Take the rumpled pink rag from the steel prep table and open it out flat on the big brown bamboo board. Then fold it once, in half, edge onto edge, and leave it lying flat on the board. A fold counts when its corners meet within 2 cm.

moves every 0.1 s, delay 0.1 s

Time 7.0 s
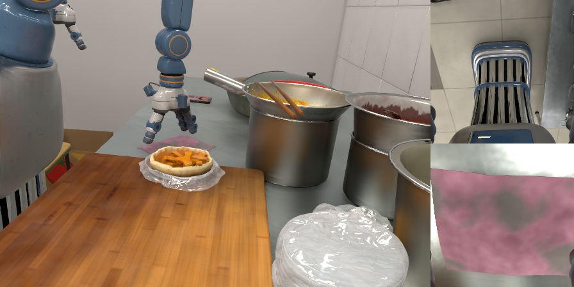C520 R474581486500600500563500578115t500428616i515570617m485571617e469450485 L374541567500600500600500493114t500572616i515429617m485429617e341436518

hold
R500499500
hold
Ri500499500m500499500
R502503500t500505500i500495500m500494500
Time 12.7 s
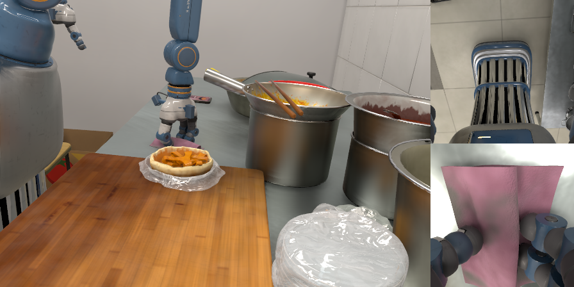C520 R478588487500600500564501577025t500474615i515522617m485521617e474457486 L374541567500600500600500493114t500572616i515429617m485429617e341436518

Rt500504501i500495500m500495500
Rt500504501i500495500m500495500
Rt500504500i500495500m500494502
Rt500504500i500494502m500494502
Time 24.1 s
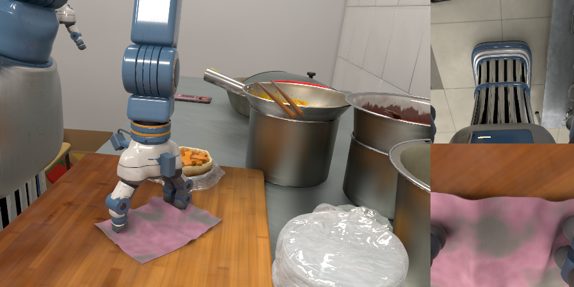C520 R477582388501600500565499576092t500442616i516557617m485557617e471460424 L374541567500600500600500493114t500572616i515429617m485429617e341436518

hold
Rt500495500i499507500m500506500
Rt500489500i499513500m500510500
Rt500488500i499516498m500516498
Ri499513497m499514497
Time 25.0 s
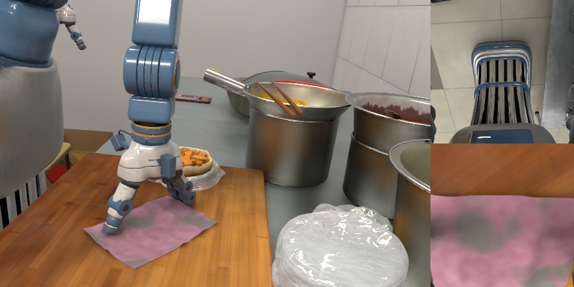C520 R477583388500600500565500576115t500427615i515574616m485573616e471460424 L374541566500600500600500493114t500572616i515429617m485429617e341436518

Rm500497501
Rt500501501i500498501
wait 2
R500496500
R500488500
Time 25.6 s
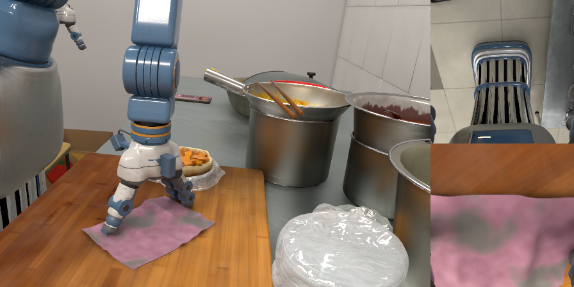C520 R477582388500600500565500576115t500427615i515571617m485570617e471460424 L374541567500600500600500493114t500572616i515429617m485429617e341436518

R499478500501500502500
R498471500503500504500
R499466501506500506500m500501500
R498463501508501509500e501490516
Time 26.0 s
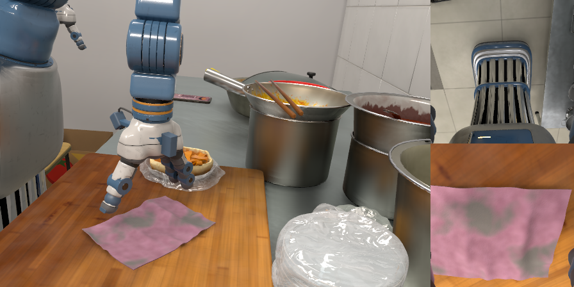C520 R477572388496600503565500576115t500428616i515570618m485570617e470455429 L374541567500600500600500493114t500572616i515429617m485429617e341436518

R497467501508501509500e501494512
R498477501506500507500
R498487500503500504500m500499500
hold
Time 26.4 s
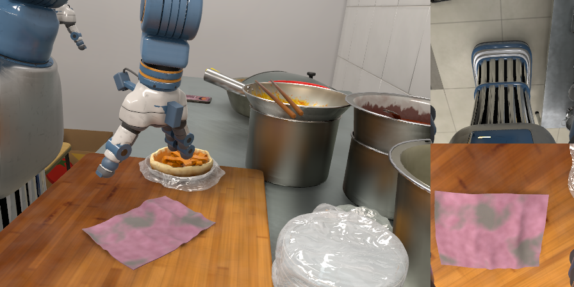C520 R476559388485598513566500575115t500428616i515570618m485571617e470451434 L374541567500600500600500493114t500572616i515429617m485429617e341436518

hold
hold
hold
R501503499t500502501i500497500m500496500
R501506497499500499500t500509500i500491500m500491500
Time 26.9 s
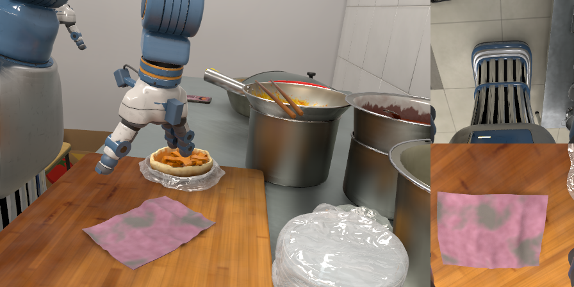C520 R476559388485598513566500575115t500428616i515570618m485570617e470451434 L374541567500600500600500493114t500572616i515429617m485429617e341436518

R501507497499500498500t500512500i500489499m500488500
R501507497499500498500t500511499i500490499m500489499
R501507497498500498500t500510499i500490499m500489500
R502507497t500511500i500489500m500489500
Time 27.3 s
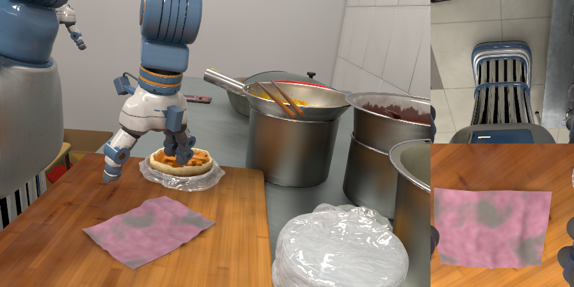C520 R476562387487598512566500575098t500438616i515559618m485559618e471453433 L374541567500600500600500493114t500572616i515429617m485429617e341436518

R502507497499500499500t500512500i500488500m500488500
R502507497498499498500t500512500i500488500m500488500
R501507497498499498500t500511500i500488500m500488500
R501507498499500498500t500512500i500488500m500488500
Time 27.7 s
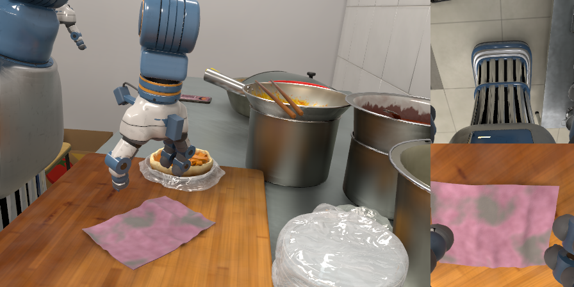C520 R477565386489599509565500576074t500451616i515547617m485546617e471454431 L374541566500600500600500493114t500572616i515429617m485429617e341436518

R501507497499500498500t500512500i500488500m500489500
R501507497498500498500t500502500i500499500m500498500
R502507497t500505499i500496499m500495499
R502506497499500499500t500504500i500496500m500496500
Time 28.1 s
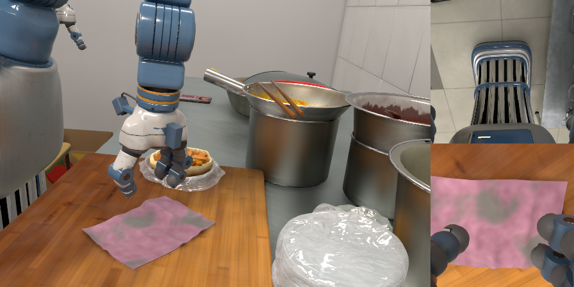C520 R478568384492599507565500576051t500462616i515536618m485536618e471456430 L374541566500600500600500493114t500572616i515429617m485429617e341436518

R502507497498500498500t500505499i500496499m500497499
R501507497t500502500i500498500m500498500
R501507497499500498500t500502500i500499500
R501507497498499498500t500505498i500496499m500496499
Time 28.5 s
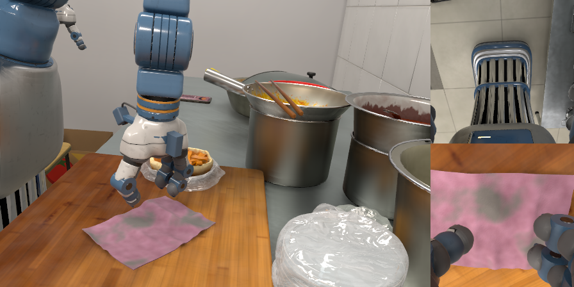C520 R478571383494600505565500576045t500465616i515534617m485533617e472457429 L374541567500600500600500493114t500572616i515429617m485429617e341436518

R501507497t500501500i500499500m500499500
R502507497499500498500t500504499i500497499m500497499
R502507498499500498500t500499501i500500501m500501501
R501506497498500498500
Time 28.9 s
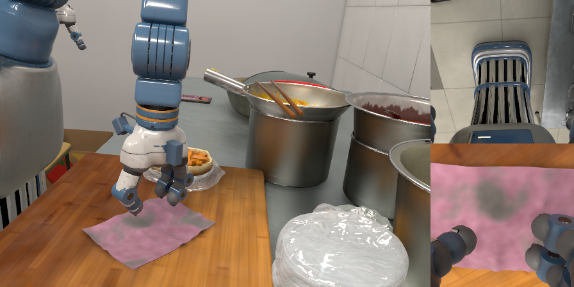C520 R479575382497600503565500576041t500468615i515532617m485531617e472459427 L374541567500600500600500493114t500572616i515429617m485429617e341436518

R501506497498500498500t500498501
R501507498
R501507498499500499500
R501507498499500499500
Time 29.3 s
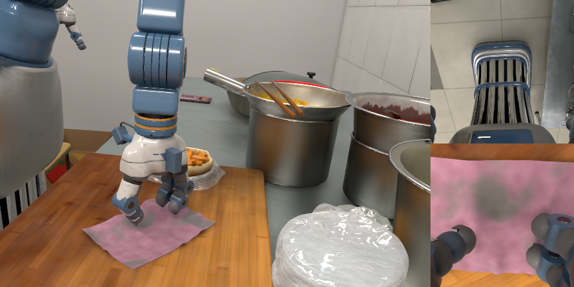C520 R480578381499600501565500576042t500467616i515532618m485532618e472461425 L374541567500600500600500493114t500572616i515429617m485429617e341436518

R500506499
R500506500
R500506500
R500505500
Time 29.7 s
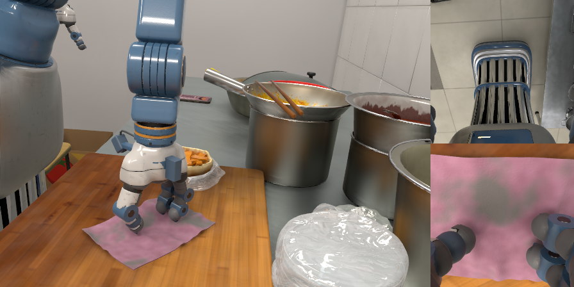C520 R480581380500600500565500576043t500467616i515532618m485532618e472463423 L374541567500600500600500493114t500572616i515429617m485429617e341436518

R500503500
hold
hold
Rt500505500i500496500m500496500
Rt500504502i500496501m500496501
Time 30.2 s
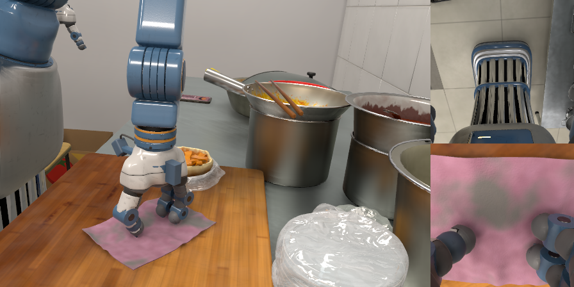C520 R480582380500600500565500576042t500467616i515532618m485532618e472463423 L374541567500600500600500493114t500572616i515429617m485429617e341436518

hold
Rt500504502i500496501m500496501
Rt500504501
Rt500504501i500496500m500496500
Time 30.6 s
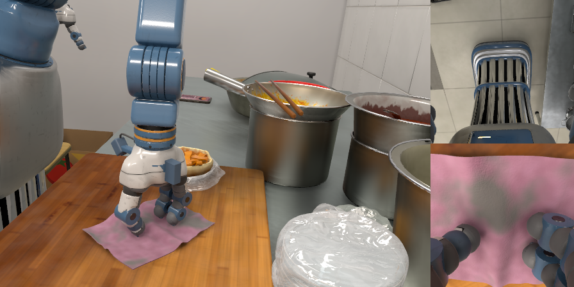C520 R480582380500600499565501576035t500471618i515528619m485528619e472463423 L374541567500600500600500493114t500572616i515429617m485429617e341436518

R501503501t500504501i500496500m500496500
Rt500504501i500496500m500496500
Rt500505500i500496500m500496500
Rt500506499i500496500m500496500
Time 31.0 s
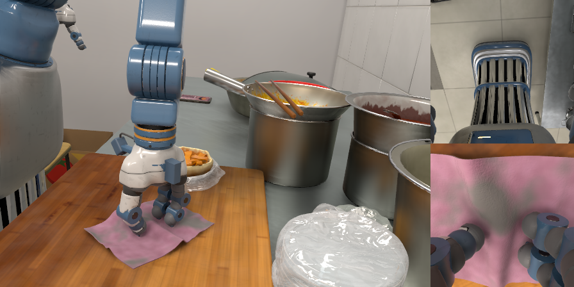C520 R480581380500600499565501576028t500474619i515524619m485524619e473463423 L374541567500600500600500493114t500572616i515429617m485429617e341436518

Rt500507499i500496500m500496500
Rt500507498i500496500m500496500
Rt500507498i500496500m500496500
Rt500507498i500496500m500496500
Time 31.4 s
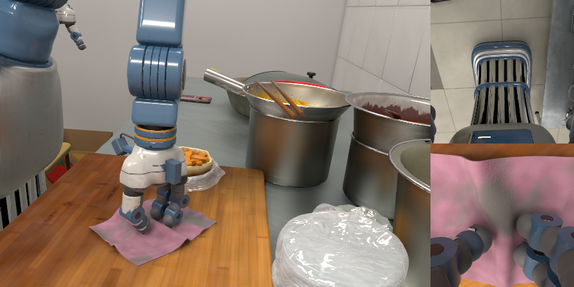C520 R480582380500600499565501576017t500481618i515520619m485520619e473463423 L374541567500600500600500493114t500572616i515429617m485429617e341436518

Rt500507498i500496500m500496500
Rt500506498i500496500m500496500
Ri500496500m500496500
Ri500496500m500496500
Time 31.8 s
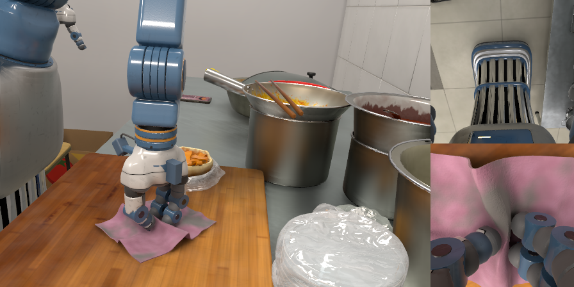C520 R480582380500600500565500576005t500488615i515516619m485516619e472463423 L374541567500600500600500493114t500572616i515429617m485429617e341436518

Ri500496499m500496499
Ri500496499m500496499
Ri500496499m500496499
Ri500496499m500496499
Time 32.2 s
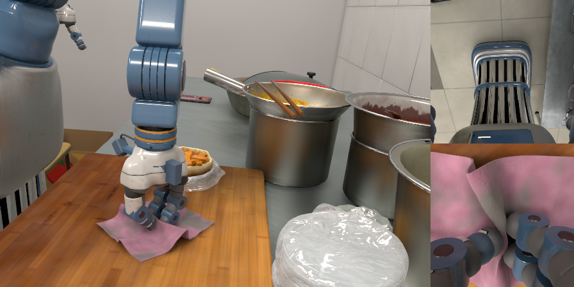C520 R480582380500600500565500576000t500490615i515511618m485511618e472463423 L374541567500600500600500493114t500572616i515429617m485429617e341436518

Ri500496499m500496499
Ri500496499m500496499
Ri500496499m500496499
Ri500496499m500496499
hold
Ri500496499m500496499
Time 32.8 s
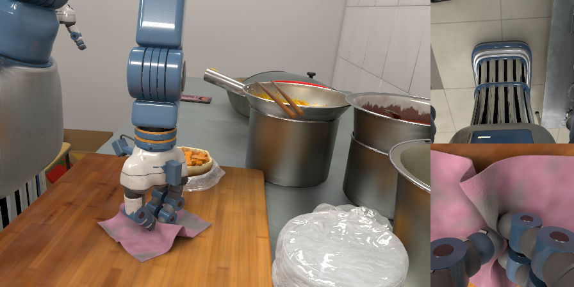C520 R480582380500600500565500576000t500489615i515506617m485506617e472464423 L374541567500600500600500493114t500572616i515429617m485429617e341436518

Rt500497501i500501500m500501500
Rt500490500i500512499m500514499
R499502500501500499500t500483500i500523499m500522499
Rt500478499i500528501m500524500
Rt500474498i500518500m500517500
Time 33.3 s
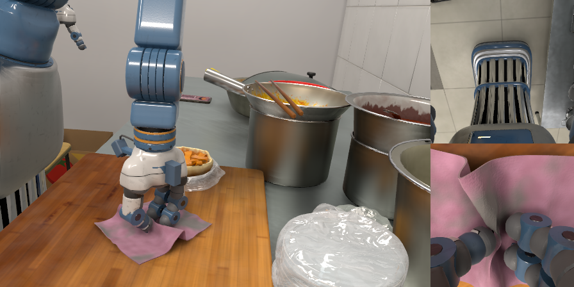C520 R480582380501600501565499576013t500481615i515516616m485516616e472464422 L374541567500600500600500493114t500572616i515429617m485429617e341436518

Rt500477498i500512501m500512501
Rt500483498
Rt500489499i500505501
Rt500502501i500498500m500498500
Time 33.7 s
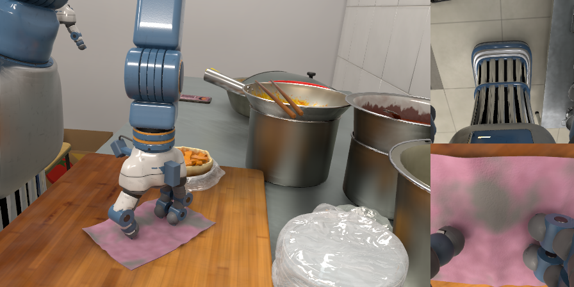C520 R480582380501600501565499576050t500457613i515530617m485530617e472464422 L374541567500600500600500493114t500572616i515429617m485429617e341436518

Rt500511502i500495499m500494499
Rt500515500i500492498m500492498
Rt500502502i500503501m500504501
R501501500t500503502m500506501
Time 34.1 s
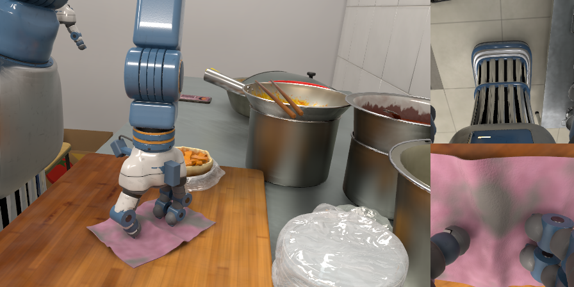C520 R480582380501600501565499576038t500465614i515526616m485525616e472464422 L374541567500600500600500493114t500572616i515429617m485429617e341436518

Rt500499501i500501501m500501501
Rt500502501i500504500m500504500
Rt500502501
Rt500499501i500506500m500506500
Rt500492501i500510500m500510500
R501502501500500500500t500490501
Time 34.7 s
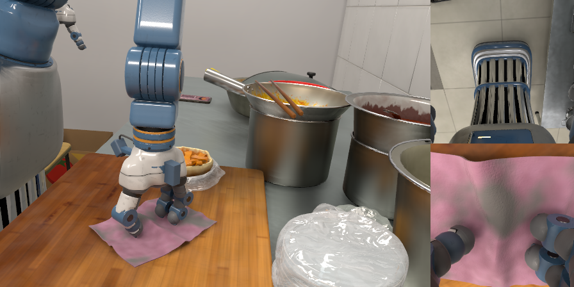C520 R480582380501600500565499576043t500466616i515532617m485531617e472463422 L374541567500600500600500493114t500572616i515429617m485429617e341436518

Rt500489501
Rt500490500m500504500
R499502499500500500500t500492500
R499501499t500494500
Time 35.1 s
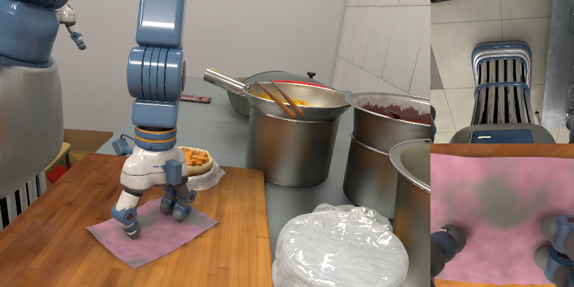C520 R480582381500600500565500576059t500458616i515539617m485539617e472463423 L374541567500600500600500493114t500572616i515429617m485429617e341436518

R500496500
R500491500t500498500
R500488500t500505500i500497500m500497500
R500488500t500510499i500494500m500494500
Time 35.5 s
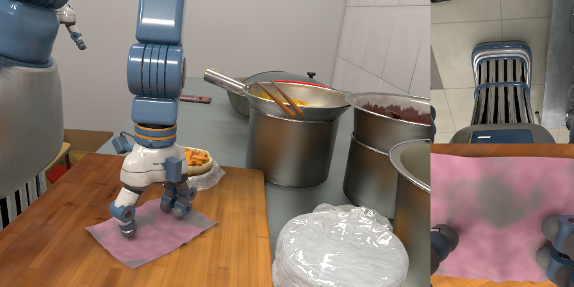C520 R480580380500600500565500576065t500453616i515540617m485540617e472462424 L374541566500600500600500493114t500572616i515429617m485429617e341436518

R500493500t500504500i500501500m500501500
Rm500502500
Rt500499500
hold
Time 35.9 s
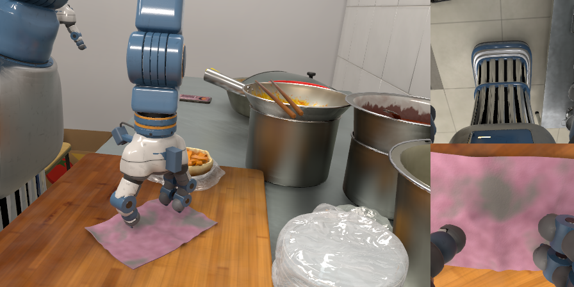C520 R480577380500600500565500576058t500458616i515539617m485539617e471460425 L374541566500600500600500493114t500572616i515429617m485429617e341436518

Rt500503500i500497500m500497500
R501503500t500505500i500495500m500495500
R502506500500501500500
R503506500500502500500t500505500i500495500m500495500
R502506500500502500500t500505500i500496500m500495500
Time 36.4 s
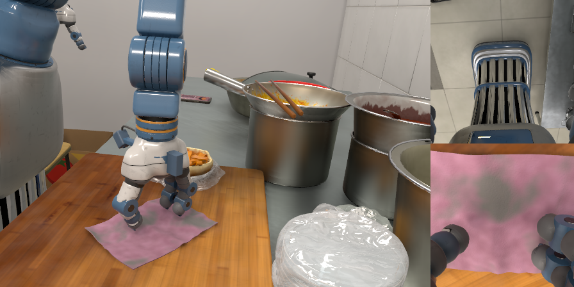C520 R481579380500600500565500576051t500462616i515536617m485536617e472461424 L374541566500600500600500493114t500572616i515429617m485429617e341436518

R501506500t500503499i500499500m500498500
R501506500t500502500i500499500m500499500
R500505500t500502500i500499500m500499500
R499505500t500504499i500496499m500497499
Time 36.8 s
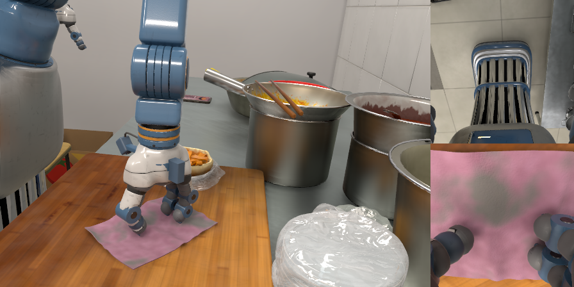C520 R481581381500600500566500575045t500466616i515534617m485533617e473463424 L374541567500600500600500493114t500572616i515429617m485429617e341436518

Rt500501500i500500501m500499500
Rt500503500i500498500m500498500
Rt500505499i500496499m500496499
hold
hold
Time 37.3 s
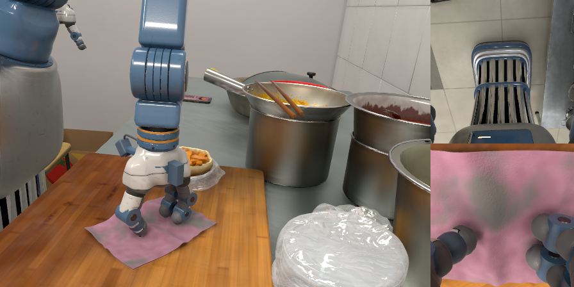C520 R481582380500600500566500575040t500469615i515531617m485531617e473464423 L374541567500600500600500493114t500572616i515429617m485429617e341436518

Rt500504499i500496500m500496500
Rt500504499i500496500m500496500
Rt500504499
Rt500504499i500496499m500496499
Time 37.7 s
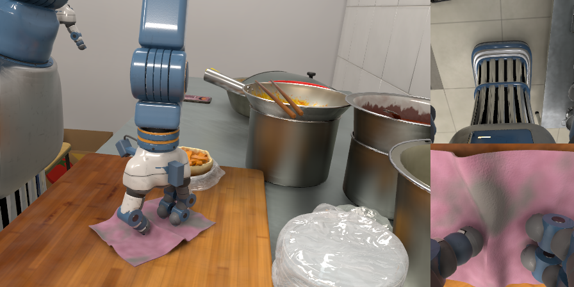C520 R481582381500600500566500575030t500474614i515527616m485526616e473464423 L374541567500600500600500493114t500572616i515429617m485429617e341436518

Rt500504499m500496499
Ri500497499
Rm500497500
Rt500502500i500498500
Ri500498500m500498500
Rt500502500i500498500
Rt500502500i500498500m500498500
Ri500498500
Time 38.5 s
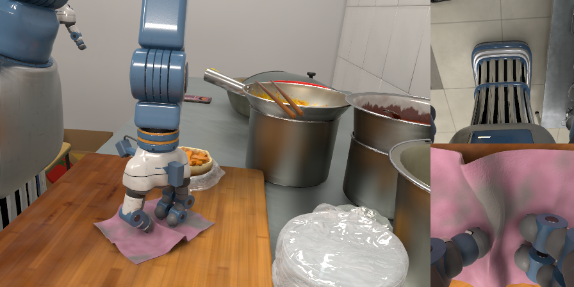C520 R481582381500600500566500575019t500480613i515521615m485521615e473464423 L374541567500600500600500493114t500572616i515429617m485429617e341436518

Rt500502500i500498500m500498500
R500501500i500498500
R500502500t500502500i500498500m500498500
Ri500498500
Rt500502500i500498500m500498500
hold
Rt500502500i500498500m500498500
hold
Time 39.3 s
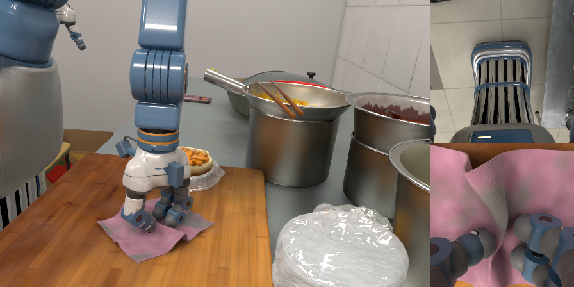C520 R481583381500600500566500575011t500484613i515517615m485517615e473464423 L374541567500600500600500493114t500572616i515429617m485429617e341436518

Ri500498500m500498500
Rt500501500
Rt500501500i500498500m500498500
R501501501t500502500
R503501502
R503501503i500499500m500499500
R503501504t500501500i500499500m500499500
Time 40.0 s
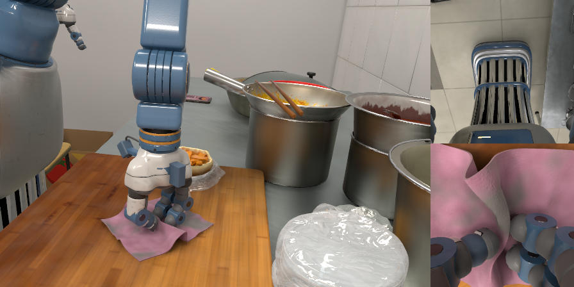C520 R482583381500600500567500575005t500486612i515515615m485514615e473464423 L374541567500600500600500493114t500572616i515429617m485429617e341436518

R503501504t500501500i500499500m500499500
R503500503
R502500502t500501500i500499500m500499500
hold
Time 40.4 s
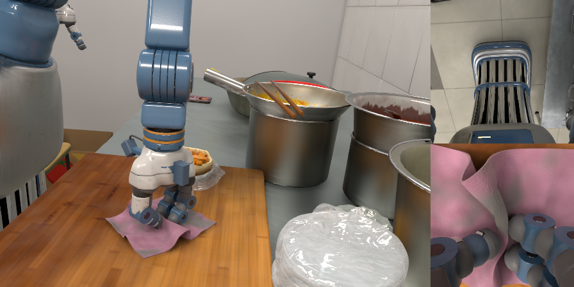C520 R483583383500600500566500575003t500487612i515513615m485513615e474464425 L374541567500600500600500493114t500572616i515429617m485429617e341436518

Rt500501500
Ri500499500m500499500
Rt500504500i500497500m500497500
hold
Ri500497500m500497500
Rt500501501i500497500m500497500
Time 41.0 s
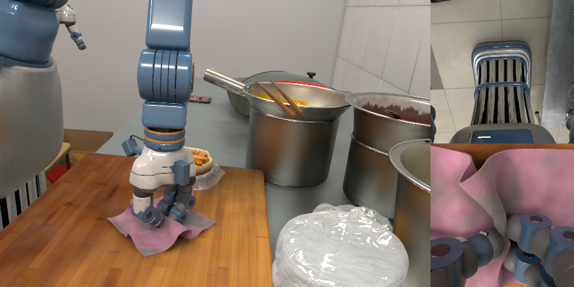C520 R483583383500600500566500575000t500491613i515511615m485510615e474464425 L374541567500600500600500493114t500572616i515429617m485429617e341436518

Ri500497499m500497499
Rt500499502
Ri500497499m500497499
Ri500497499
Rm500497499
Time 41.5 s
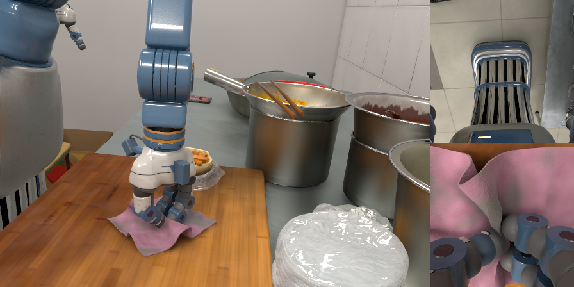C520 R483582383500600500566500575000t500491614i515509615m485508615e474464425 L374541567500600500600500493114t500572616i515429617m485429617e341436518

Ri500497499m500497499
hold
Ri500497499m500497499
hold
Ri500497499
R499497500m500497499
R499492500i500497499
R500487499
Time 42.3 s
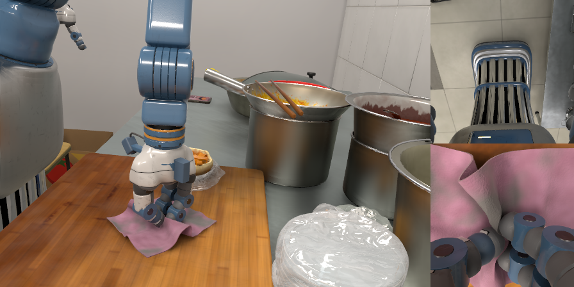C520 R483581383500600500566500575000t500490615i516507615m484507616e473463425 L374541566500600500600500493114t500572616i515429617m485429617e341436518

R501484499i499497499m501497499
R500485500
R500487500
R500492500i500497499m501497499
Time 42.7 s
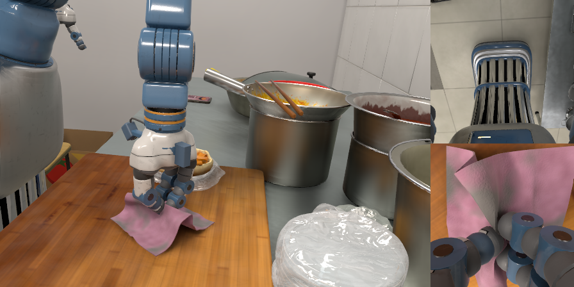C520 R483575383500600500566500575000t500489615i516506616m484506616e472459427 L374541567500600500600500493114t500572616i515429617m485429617e341436518

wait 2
Ri499497499m500497499
R499498499
R497491496499500501500
R494484493498500502500i499497499m501497499
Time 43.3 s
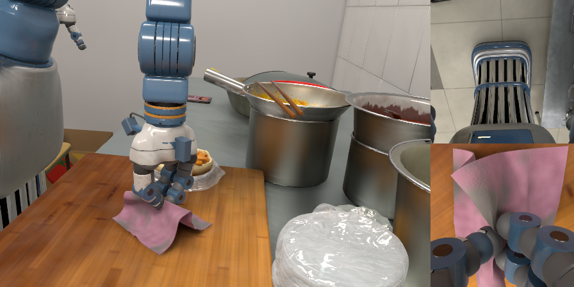C520 R483573383500600500566500575000t500488616i516505616m484505616e472457428 L374541567500600500600500493114t500572616i515429617m485429617e341436518

R491480490497500503500
R489479488496500504500
R487485486492500507500m501497499
R486492485489500511500i499497499
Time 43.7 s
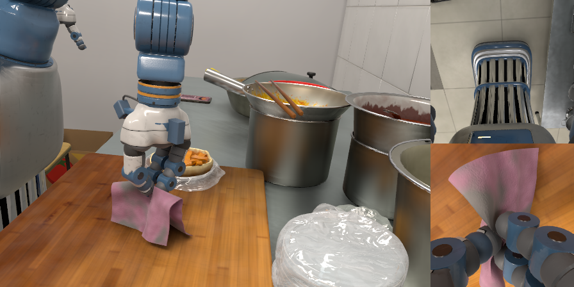C520 R479565378496600495566506575000t500488616i516504616m484504616e470453431 L374541567500600500600500493114t500572616i515429617m485429617e341436518

R485497484487500512500
R486500483486500512500
R488505487486500513500m501497499e522527524
R494508493487500512500i499497499e524533528
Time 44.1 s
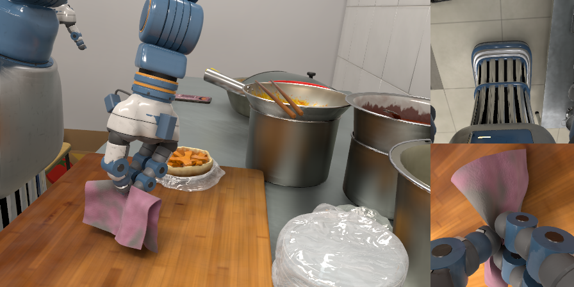C520 R473563371479595477563531571000t500487616i516504617m484503617e475457438 L374541567500600500600500493114t500572616i515429617m485429617e341436518

R501510500489500510500e520532528
R506511505491500508500m501499500e515528525
R507511508493500506500m501500500e512526524
R508510510495500504500i499499500m501502501
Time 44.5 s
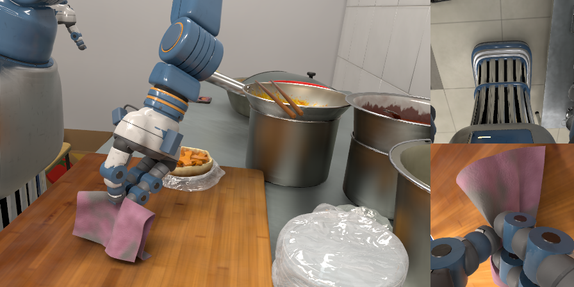C520 R473568371465585461557552564000t500487617i516503617m484503617e484470449 L374541567500600500600500493114t500572616i515429617m485429617e341436518

R510508512499500501500m501503502
R511507512501500499500i499500500
R511506512502500498500i500503501
R511506513502500498500m500502501
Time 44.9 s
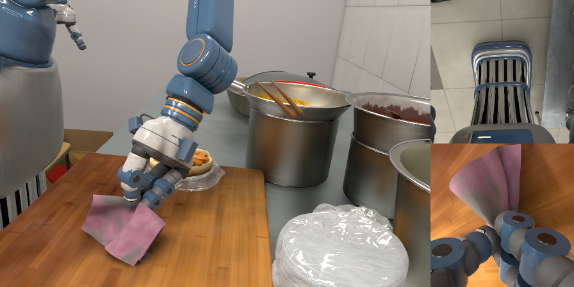C520 R477571376463583458555556562000t500488616i516504618m485505618e486476456 L374541567500600500600500493114t500572616i515429617m485429617e341436518

R511507513504500497500i499501501
R511508513506500495500i499498499
R512509512509500492500
R512510513512500489500i500499500
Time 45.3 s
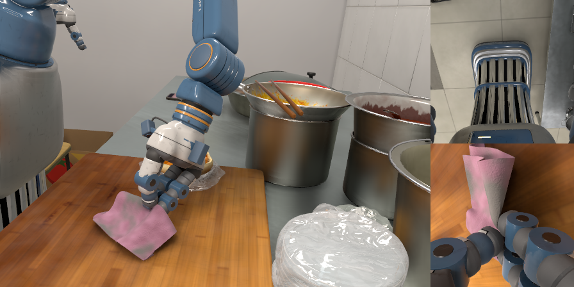C520 R482574382467587464558549565000t500490615i515506618m485507619e486474456 L374541567500600500600500493114t500572616i515429617m485429617e341436518

R512510513513500488500i500499500
R511509512513500489500
R508508509513500488500i500501501
R506507506514500488500
